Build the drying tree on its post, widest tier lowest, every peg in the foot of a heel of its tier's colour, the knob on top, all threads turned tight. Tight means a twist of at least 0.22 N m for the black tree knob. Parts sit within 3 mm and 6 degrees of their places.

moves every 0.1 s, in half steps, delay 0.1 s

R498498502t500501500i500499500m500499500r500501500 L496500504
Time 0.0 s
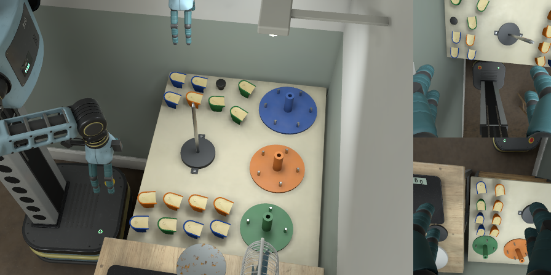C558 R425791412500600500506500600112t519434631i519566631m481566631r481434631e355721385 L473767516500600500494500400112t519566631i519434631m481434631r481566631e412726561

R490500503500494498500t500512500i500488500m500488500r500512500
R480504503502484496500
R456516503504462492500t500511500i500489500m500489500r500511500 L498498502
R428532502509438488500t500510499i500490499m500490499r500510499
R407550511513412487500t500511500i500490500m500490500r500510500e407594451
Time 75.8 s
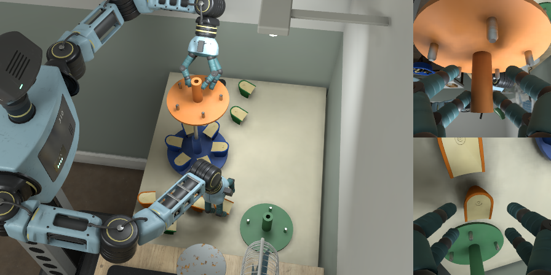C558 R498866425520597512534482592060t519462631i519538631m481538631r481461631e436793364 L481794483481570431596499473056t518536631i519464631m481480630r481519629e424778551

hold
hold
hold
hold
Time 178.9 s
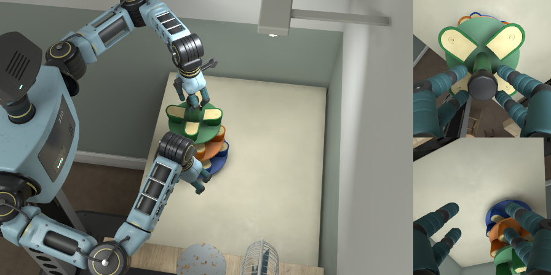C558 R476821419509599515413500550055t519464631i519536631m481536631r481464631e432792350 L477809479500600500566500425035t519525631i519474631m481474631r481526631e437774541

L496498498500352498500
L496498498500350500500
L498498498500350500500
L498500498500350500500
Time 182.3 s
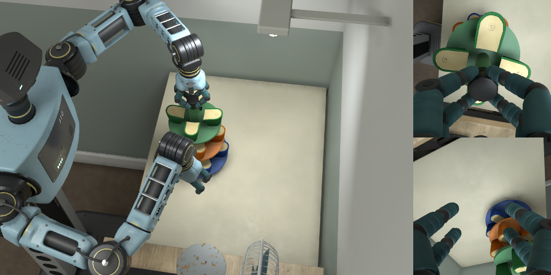C558 R476821419509599515413500550055t519464631i519536631m481536631r481464631e432792350 L477810479500600500600500498008t520512628i519488629m481487629r481514629e436774541

L496498498500650498500
L496498498500648498500
L496498498500648500500
L496498498500648500500
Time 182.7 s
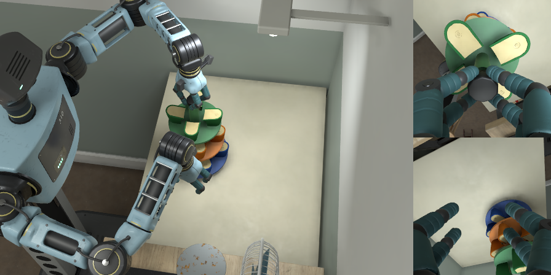C558 R476821419509599515413500550055t519464631i519536631m481536631r481464631e432792350 L477810479500600500568500427008t520512628i519488629m481487629r481515629e436774541

L496498498500650500500e502500498
L496498498500650500500
L494498498500650500500t499482491
L494498498500648500500
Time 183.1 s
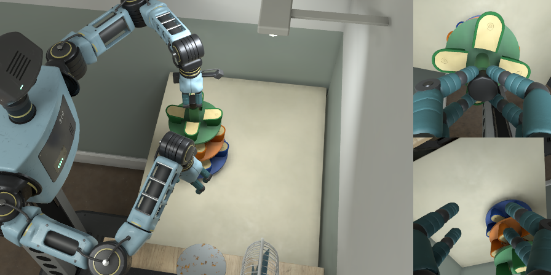C558 R476821419509599515413500550055t519464631i519536631m481536631r481464631e432792350 L478810479500600500496500400008t520512628i519488629m481487629r481515629e437775541

L494498498498648500500
L494498498498648500500
L494498498500650500500
L494498500500650500500e502504498
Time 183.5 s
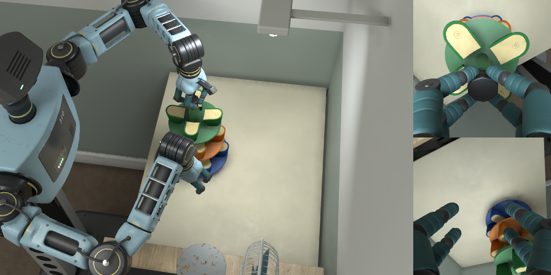C558 R477821419509599515413500550055t519464631i519536631m481536631r481464631e432792350 L478810479500600500426500433008t520512628i519488629m481487629r481514629e437776540

L494498500500650500500
L494498500500650500500
L494498500500648500500
L494498500500646500500
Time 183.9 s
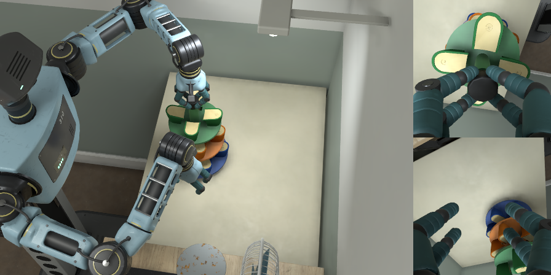C558 R476821419509599515413500550055t519464631i519536631m481536631r481464631e432792350 L478810479500600500400500506008t520512628i519488629m481487629r481514629e437776540

L494498500500630502500e502502498
L494498500500606502500
L494498502500570500500
L494498502500538500500t498483492i501534476m501534476r501464475
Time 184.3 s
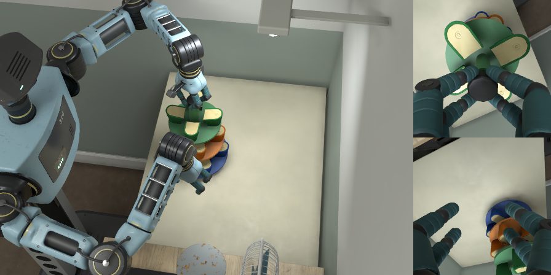C558 R476821419509599515413500550055t519464631i519536631m481536631r481464631e432792350 L478810479500600500429500570008t520512628i519488629m481487629r481514629e437777540

hold
hold
hold
hold
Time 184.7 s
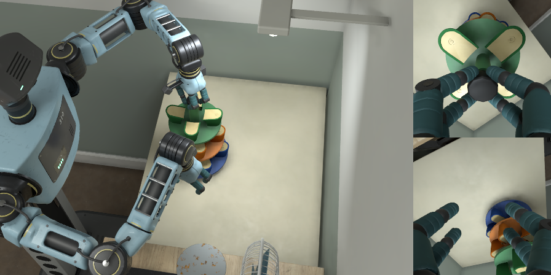C558 R476821419509599515413500550055t519464631i519536631m481536631r481464631e432792350 L477810479500600500442500581008t519512628i519488629m481487629r481514629e437777540

Lt499487494i501527484m501528484r501471483
Lt500495499i500510496m500510496r500489496
Lt500501500i500499500m500499500r500501500
L496498502500494500500t500503500i500497500m500497500r500503500
L496498500500474500500t500505500i500496500m500496500r500505500
L496498500500446500500t499510502i500491501m500492501r500509501
L498500500500412500500t499511502i500489501m500491500r500510501
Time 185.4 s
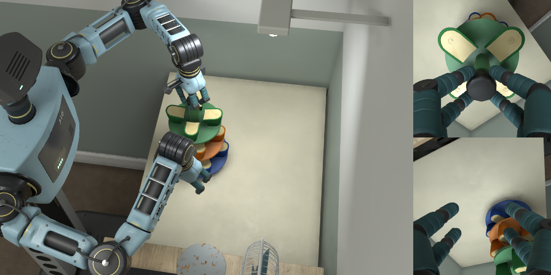C558 R476821419509599515413500550055t519464631i519536631m481536631r481464631e432792350 L477809479500600500437500577017t520516628i519483630m481482630r481518629e437777540

L498500498500384500500t499507502i500488501m500490501r500506501
L498500498500366500500i500494501m500496501e502492496
L496498498500358500500i500499501
L496498498500354500500m500501500
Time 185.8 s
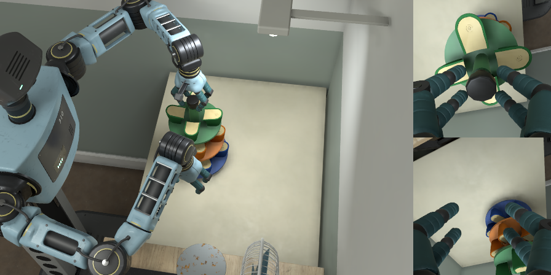C558 R476821419509599515413500550055t519464631i519536631m481536631r481464631e432793350 L477810479500600500404500529036t519525631i519473631m481473631r481525630e437777540

L496498500500354500500
L498498500500354500500i500501500
L498498500500354500500
L498498498502354500500
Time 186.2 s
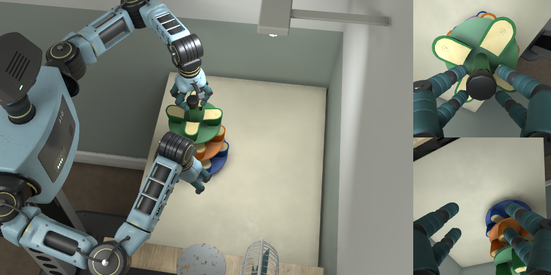C558 R476821419509599515413500550055t519464631i519536631m481536631r481464631e432793350 L477810479500600500412500453035t518525631i519474631m481474631r481526630e437776541

L498498498502354500500e500492500
L496498498502354500500
L496498498500354498500
L496500498500354498500
